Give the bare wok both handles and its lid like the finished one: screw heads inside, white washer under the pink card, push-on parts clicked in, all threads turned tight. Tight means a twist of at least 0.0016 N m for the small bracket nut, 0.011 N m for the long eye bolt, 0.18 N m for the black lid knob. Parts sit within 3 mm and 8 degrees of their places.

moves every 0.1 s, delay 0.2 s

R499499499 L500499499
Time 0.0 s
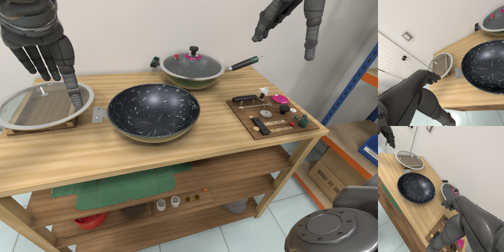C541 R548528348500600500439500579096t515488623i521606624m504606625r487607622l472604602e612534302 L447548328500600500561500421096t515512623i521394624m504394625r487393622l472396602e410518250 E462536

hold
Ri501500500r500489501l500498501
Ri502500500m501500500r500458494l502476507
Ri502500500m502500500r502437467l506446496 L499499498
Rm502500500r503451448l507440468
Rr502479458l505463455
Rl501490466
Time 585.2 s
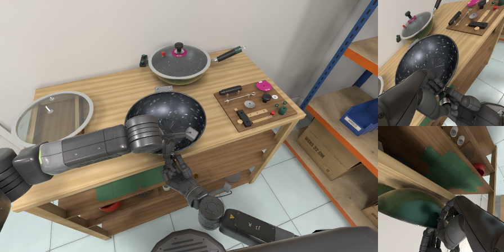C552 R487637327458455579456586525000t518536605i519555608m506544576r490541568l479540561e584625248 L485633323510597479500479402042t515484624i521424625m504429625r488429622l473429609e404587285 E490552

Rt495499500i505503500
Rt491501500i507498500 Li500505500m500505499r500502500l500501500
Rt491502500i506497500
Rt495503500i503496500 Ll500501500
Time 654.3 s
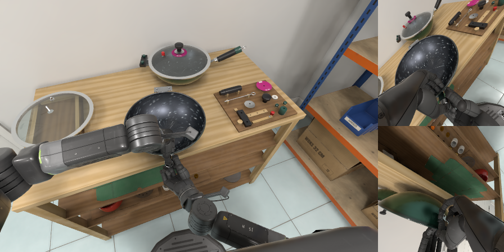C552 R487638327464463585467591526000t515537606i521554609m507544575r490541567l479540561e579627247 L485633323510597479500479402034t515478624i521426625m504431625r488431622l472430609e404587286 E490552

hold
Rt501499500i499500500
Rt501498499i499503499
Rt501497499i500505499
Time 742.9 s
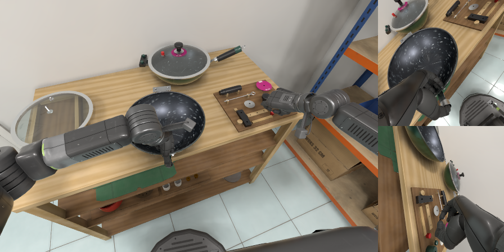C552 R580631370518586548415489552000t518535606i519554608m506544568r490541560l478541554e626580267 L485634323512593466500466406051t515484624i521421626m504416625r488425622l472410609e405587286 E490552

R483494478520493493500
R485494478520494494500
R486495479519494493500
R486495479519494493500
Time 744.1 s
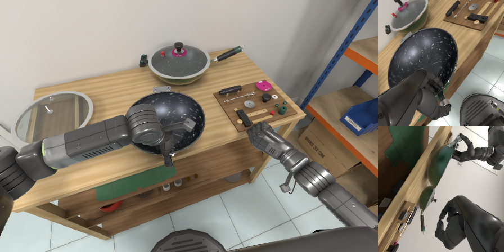C552 R561624345512515598402488514000t518535606i519554608m506544568r490541560l478541554e613603226 L485634323512593466500466406051t515484624i521420626m504416625r488424622l472410609e405587286 E490552

R479509473519493493500e480509483
R479509473519493493500e483508487
R479509473519494494500e482508490
R477511473519494494500e481510492
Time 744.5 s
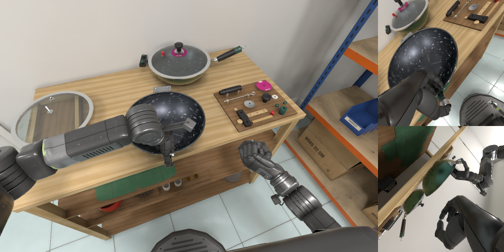C552 R552627333503487599400495502000t518535606i519554608m506544568r490541560l478541554e602609216 L485634323512593466500466406051t515484624i521420626m504416625r488424622l472410609e405587286 E490552

R472513476518494494500
R467516479515495494500
R463518485510496496500
R460521489506497498500
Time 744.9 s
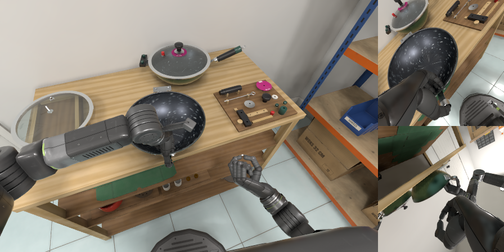C552 R542631322492461592400504494000t518535606i519554608m506544568r490541560l478541554e594613213 L485634323512593466500466406051t515484624i521421626m504416625r488425622l472410609e405587286 E490552

R460522494
R459523496
R458522498
R458520498e478511513
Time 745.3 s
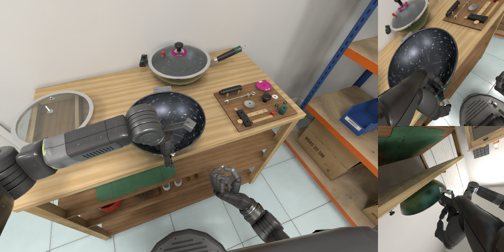C552 R526639316487451586401509490000t518535606i519554608m506544568r490541560l478541554e583619214 L485634323512593466500466406051t515484624i521421626m504416625r488425622l472410609e405587286 E490552

R456515499e479510514
R455510501
R455503503
R456498503500500499500
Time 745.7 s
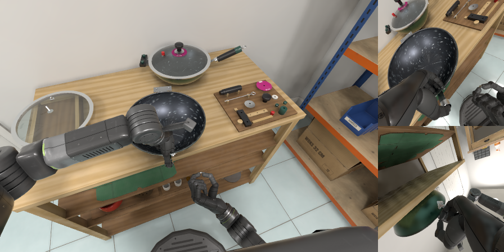C552 R508647315487451586401509490000t518535606i519554608m506544568r490541560l478541554e572624219 L485634323512593466500466406051t515484624i521421626m504416625r488425622l472410609e406587286 E490552

R460494504
R466493507
R478491513
R490490517
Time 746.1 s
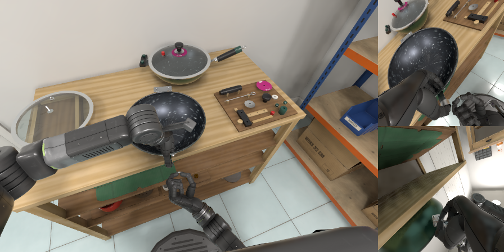C552 R490647317488451586401509491000t518535606i519554608m506544568r490541560l478541554e559627222 L485634323512593466500466406051t515484624i521421626m504416625r488425622l472410609e406587286 E490552

R497491516
R499493512
R500496507
R500497504
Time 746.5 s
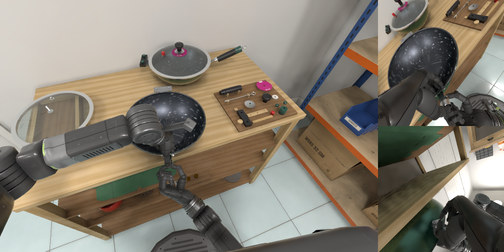C552 R484644322487451586401509491000t518535606i519554608m506544568r490541560l478541554e556628226 L485634323512593466500466406051t515484624i521421626m504416625r488425622l472410609e406587286 E490552

hold
R500499501
hold
hold
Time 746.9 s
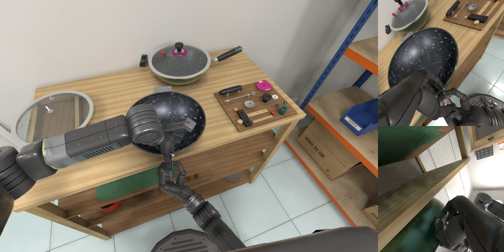C552 R483642325487452586401509491000t518535606i519554608m506544568r490541560l478541554e556629227 L485634323512593466500466406051t515484624i521421626m504416625r488425622l472410609e406587286 E490552

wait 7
R501501501
hold
R501500501
hold
hold
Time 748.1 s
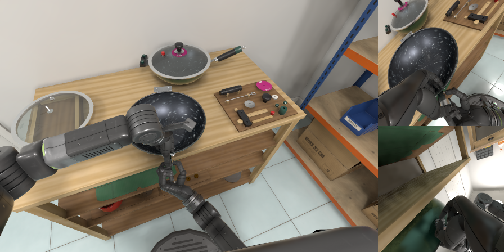C552 R484643325487451587401509491000t518535606i519554608m506544568r490541560l478541554e556629228 L485634323512593466500466406051t515484624i521421626m504416625r488425622l472410609e406587286 E490552

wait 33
R500499501
R499498501
R498498502
hold
R499499502
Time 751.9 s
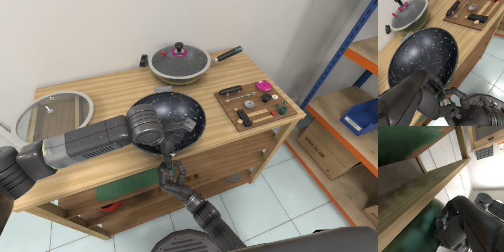C552 R483643325487451587401509491000t518535606i519554608m506544568r490541560l478541554e556629228 L485634323512593466500466406051t515484624i521421626m504416625r488425622l472410609e406587286 E490552

R500498502
hold
R500498501
R500499501
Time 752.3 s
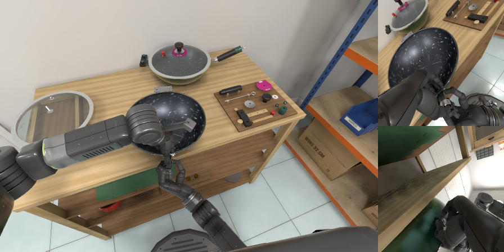C552 R483642326487451587401509491000t518535606i519554608m506544568r490541560l478541554e555629228 L485634323512593466500466406051t515484624i521421626m504416625r488425622l472410609e406587286 E490552

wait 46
R500499500
R500499501
R500498501
R500498502
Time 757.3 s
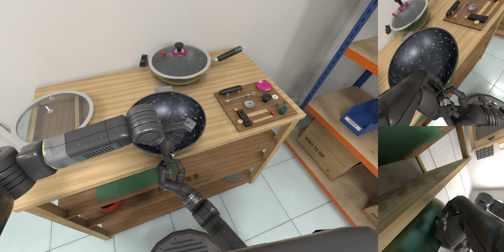C552 R483642326487451587401509491000t518535606i519554608m506544568r490541560l478541554e555629228 L485634323512593466500466406051t515484624i521421626m504416625r488425622l472410609e406587286 E490552

hold
R500499501
R500499501
hold
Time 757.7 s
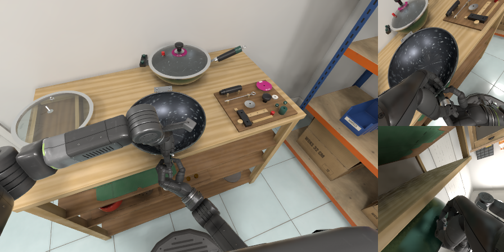C552 R483641327487451586401509491000t518535606i519554608m506544568r490541560l478541554e555629229 L485634323512593466500466406051t515484624i521421626m504416625r488425622l472410609e406587286 E490552

hold
hold
hold
hold
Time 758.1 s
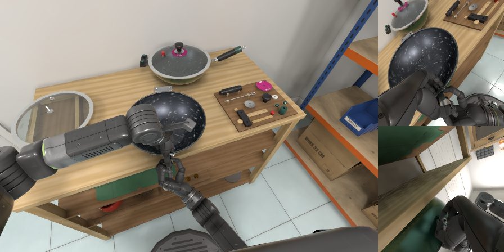C552 R483641327487451586401509491000t518535606i519554608m506544568r490541560l478541554e555629229 L485634323512593466500466406051t515484624i521421626m504416625r488425622l472410609e406587286 E490552

hold
hold
hold
hold
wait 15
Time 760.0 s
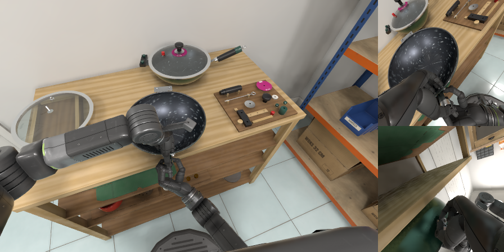C552 R483641327487452587401509491000t518535606i519554608m506544568r490541560l478541554e555629229 L485634323512593466500466406051t515484624i521421626m504416625r488425622l472410609e406587286 E490552

hold
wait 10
R500500499
hold
hold
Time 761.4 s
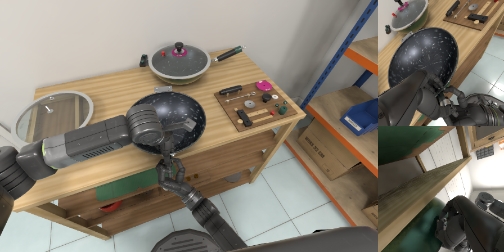C552 R483641327487452587401509491000t518535606i519554608m506544568r490541560l478541554e555629229 L485634323512593466500466406051t515484624i521421626m504416625r488425622l472410609e406587286 E490552

hold
hold
hold
hold
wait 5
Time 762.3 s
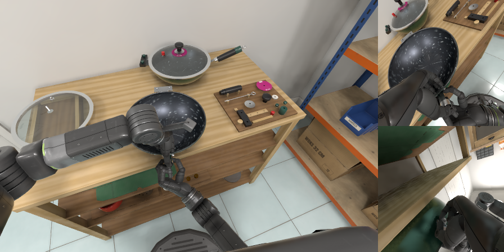C552 R483641327487451587401509491000t518535607i519554608m506544568r490541560l478541554e555629229 L485634323512593466500466406051t515484624i521421626m504416625r488425622l472410609e406587286 E490552

Rl501499501
Rt500502499i500499500
hold
Rt500503499i500499500
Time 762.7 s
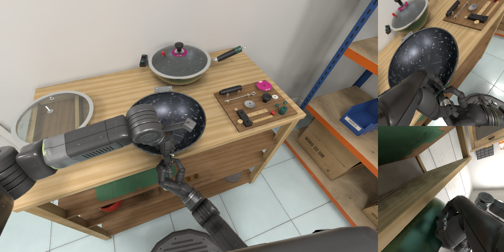C552 R483641327487452587401509491000t518536606i519552607m506544568r490541560l478540554e555629229 L485634323512593466500466406051t515485624i521421626m504416625r488425622l472410609e406587286 E490552

Ri500499500
hold
Ri500499499 Li500506499
hold
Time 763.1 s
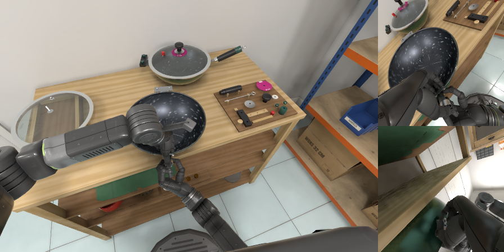C552 R483641327487452587401509491000t518537606i519551607m506544568r490541560l479540555e555629229 L485634323512593466500466406050t515484624i521421626m504416625r488425622l472410609e406587286 E490552

hold
Ri500499500
hold
hold
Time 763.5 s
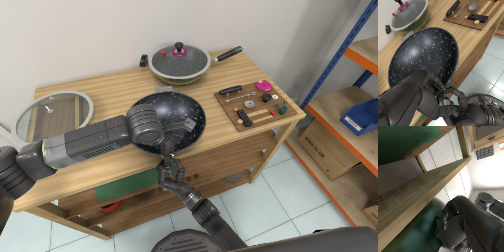C552 R483641327487452587401509491000t518537606i519551607m506544568r490541560l479540555e555629229 L485634323512593466500466406049t515483624i521422625m504417625r488425622l472410609e406587286 E490552

hold
Rt500503499
hold
hold
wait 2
